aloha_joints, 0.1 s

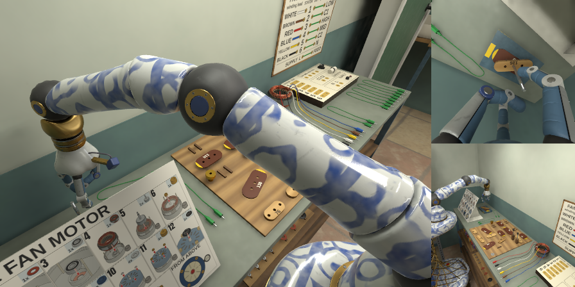R joints -1 64 22 47 -16 70 -66, 687 120 143, 1 8 -100, 13 99 8, 52, tips 0 27 105, 33 19 147, -32 19 147. Torso joints 584. Base. Camera 211 252 632, 43 -62 -65, -82 -58 0
[-0.015, 1.116, 0.378, 0.819, -0.281, 1.223, -1.160, 0.37, 0.000, 0.027, 0.105, 0.033, 0.019, 0.147, -0.032, 0.019, 0.147, 0.584, 0.000, 0.000, 0.000]

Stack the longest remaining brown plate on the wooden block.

[-0.016, 1.124, 0.379, 0.807, -0.283, 1.228, -1.171, 0.37, 0.000, 0.027, 0.101, 0.032, 0.019, 0.147, -0.033, 0.019, 0.147, 0.584, 0.000, 0.000, 0.000]
